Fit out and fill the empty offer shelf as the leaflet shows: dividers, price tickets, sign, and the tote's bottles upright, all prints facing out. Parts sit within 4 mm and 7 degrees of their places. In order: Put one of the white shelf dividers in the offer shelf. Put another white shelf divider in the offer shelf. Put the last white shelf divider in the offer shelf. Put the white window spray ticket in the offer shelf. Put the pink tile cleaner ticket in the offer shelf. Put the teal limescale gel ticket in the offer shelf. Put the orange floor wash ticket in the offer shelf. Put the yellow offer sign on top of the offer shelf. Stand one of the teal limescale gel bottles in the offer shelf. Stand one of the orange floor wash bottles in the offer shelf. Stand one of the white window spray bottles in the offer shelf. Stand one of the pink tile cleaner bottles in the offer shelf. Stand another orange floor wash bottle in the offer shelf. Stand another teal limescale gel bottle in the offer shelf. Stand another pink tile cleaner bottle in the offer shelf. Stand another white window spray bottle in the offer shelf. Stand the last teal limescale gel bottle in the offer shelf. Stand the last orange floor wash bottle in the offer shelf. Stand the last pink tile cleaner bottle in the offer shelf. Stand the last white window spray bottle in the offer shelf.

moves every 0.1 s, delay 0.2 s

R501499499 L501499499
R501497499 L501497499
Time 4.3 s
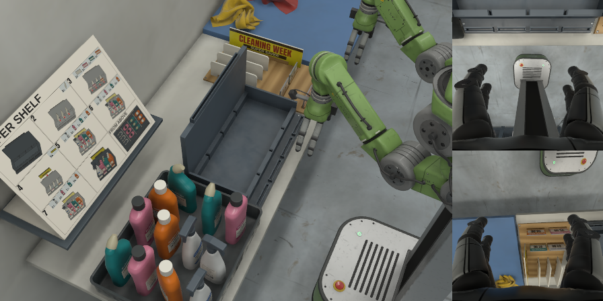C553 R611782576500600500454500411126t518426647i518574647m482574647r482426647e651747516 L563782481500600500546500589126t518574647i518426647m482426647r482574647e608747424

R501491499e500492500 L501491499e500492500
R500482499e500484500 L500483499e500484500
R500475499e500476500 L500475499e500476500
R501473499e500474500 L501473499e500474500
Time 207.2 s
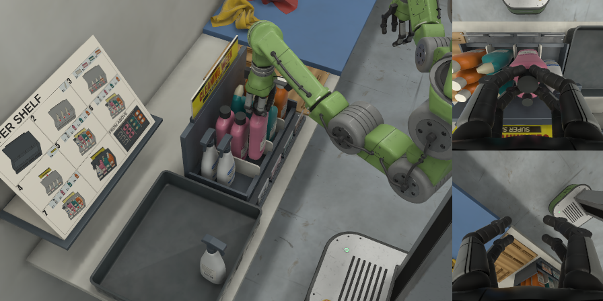C553 R641776581500600500533500406050t518467646i518533647m482533647r482467646e643731506 L522763486500600500455500411004t520509645i518489645m482490645r482511645e572718430

L499523499
L500516499501501500500
L500510499
L500506499
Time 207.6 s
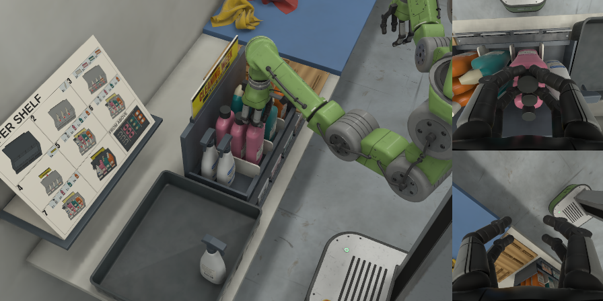C553 R641776582500600500533500406050t518467646i518533647m482533647r482467646e643731506 L521776487500600500451500413004t520509645i518489645m482490645r482511645e572725430

hold
L501501498
L501501498
hold
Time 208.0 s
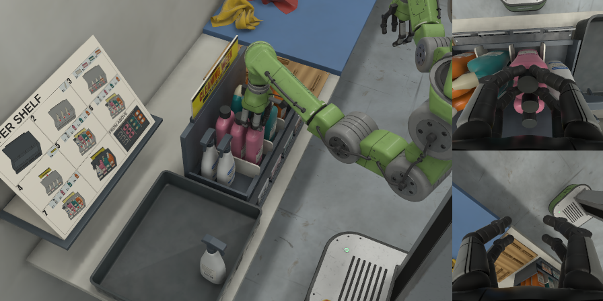C553 R641776581500600500533500406050t519467646i518533647m482533647r482467646e643731506 L521779487500600500450500413004t520509645i518489645m482490645r482511645e572726430

L501502499
Lt499493496i500514493m500514493r500487493
L501503498t499508500i500496499m500495499r500504499
Lt499518501i500483501m500482501r500517501
L500501498t499519502i500481502m500480502r500519502
L500491499t499515502i500482502m500482502r500519503
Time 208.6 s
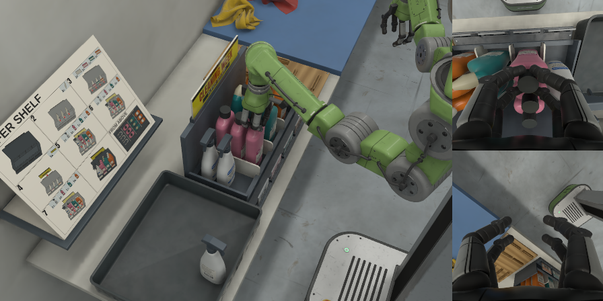C553 R641776581500600500533500406050t519467646i518533647m482533647r482467646e643731506 L521779487500600500450500413006t520511645i518489645m482490645r482512644e572726430

L500478497t499505501i500493501m500493501r500507501
L499467491499500501500r500501500
L497462482t500499500i500501500m500501500
L492463465497501501500
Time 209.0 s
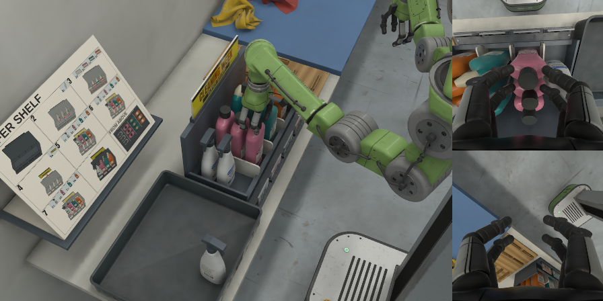C553 R641776582501600500533500406050t518467646i518533647m482533647r482467646e643731506 L520778487500600500451500413044t519530647i518471647m482471647r482530647e572725430

L487469450496501501500r500499500
L483479440496501502500
L482488435495501502500
L482495433495501502500
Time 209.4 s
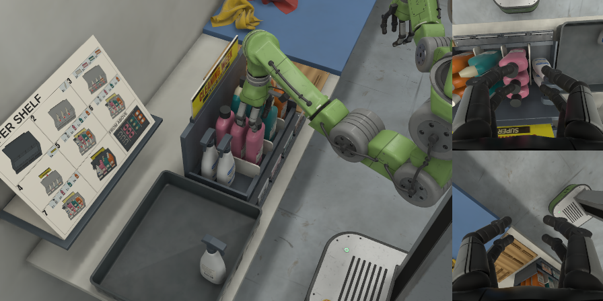C553 R641776582500600500533500406050t519467646i518533647m482533647r482467646e643731506 L517762474498600497450497414043t518530647i518470647m482471647r482530646e573718424

Re500499500 L482498434495501502500e504504478
L482500434494501502500
L482501434494501502500
L482501433494502503500
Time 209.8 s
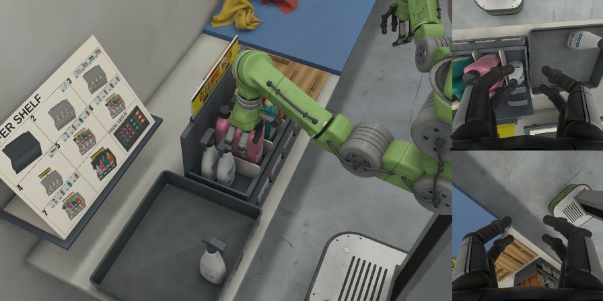C553 R641776581500600500533500406050t518467646i518533647m482533647r482467646e643731506 L509758448494600493449491415043t518530647i518470647m482471647r482529646e575718413

L482503433494502503500
L482507434495501502500
L482513436495501502500
L483520442496501502500
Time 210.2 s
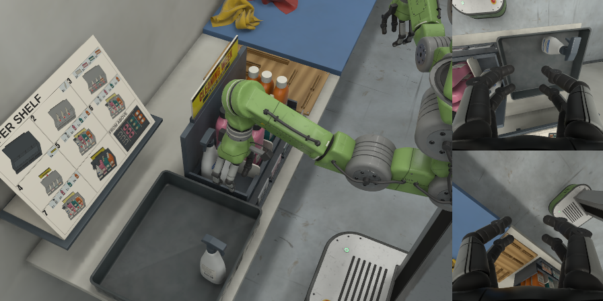C553 R641776581500600500533500406050t518467646i518533647m482533647r482467646e643731506 L501759422490599486447483417043t518530647i518470647m482471647r482529646e577719406

L485524451496500503500
L490524465497500502500
L494520480
L498512491
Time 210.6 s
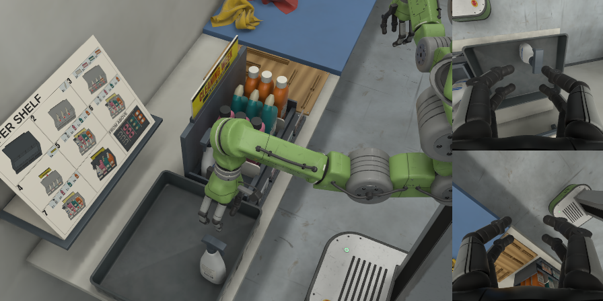C553 R641776581500600500533500406050t518467646i518533647m482533647r482467646e643731506 L495765401489598482447479418043t518530647i518470647m482471647r482529646e575724400

hold
hold
hold
L500508497499499501500t500497500i500503500m500503500r500497500
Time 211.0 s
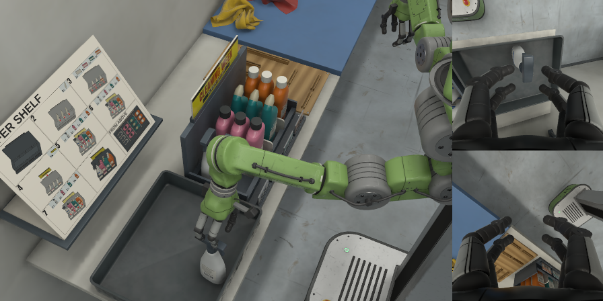C553 R641776581500600500533500406050t519467646i518533647m482533647r482467646e643731506 L492772393487597480447477419043t518530647i518470647m482471647r482529646e575727399

L499517495499497501500t500494500i500505500m500505500r500495500
L498522494i500505500m500505500
L498519495t500494500i500505500m500505500r500495500
L499512497t500494500i500505500m500505500r500495500
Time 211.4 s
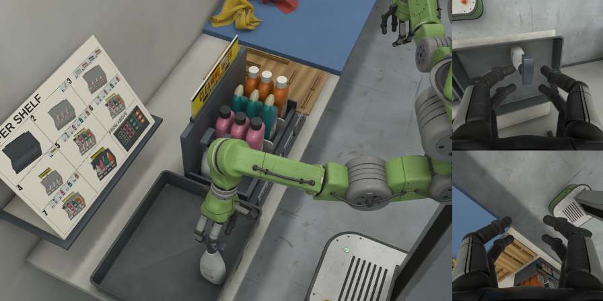C553 R641776581500600500533500406050t518467646i518533647m482533647r482467646e643731506 L492775392487597479449475418038t518527647i518473647m482473647r482527646e575729399

Lt500494500i500505500m500505500r500495500
Lt500494500i500505500m500505500r500495500
Lt500495500i500505500m500505500r500495500
Lt500497500i500505500m500505500r500495500
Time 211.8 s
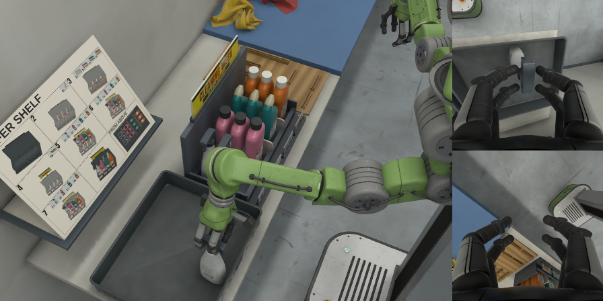C553 R641776581501600500533500406050t518467646i518533647m482533647r482467646e643731506 L491780391487597479449475417025t518519647i518479647m482479647r482521646e575731399

Lt500500499i500501500m500501500r500495500
Lt500492497i500509497m500509497r500492497
Lt500479491i500527487m500527487r500475488
Lt500469484i500541475m500541475r500461476
Lt500467480i500545470m500544470r500458471
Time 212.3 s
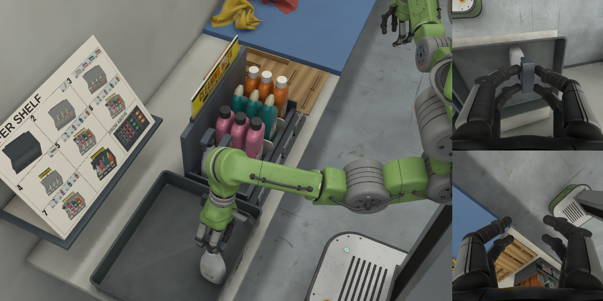C553 R641776581500600500533500406050t518467646i518533647m482533647r482467646e643731506 L491780392487597479449475418019t518517647i518482647m482482647r482517647e575731399

Li500544471
Lm500543471r500459472
Lt500469481
Lr500460473
